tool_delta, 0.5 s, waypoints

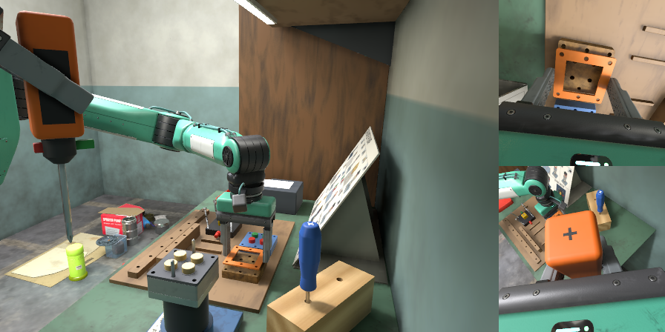R -173 13 323, 63 62 47, 59 0 -80, 42. L -5 339 613, 0 100 1, -96 0 29, 75. Base. Camera 387, 0 24 97, 100 -1 0

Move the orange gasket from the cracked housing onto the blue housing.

R501499499500500500490 L414501477500500500490 B500500500
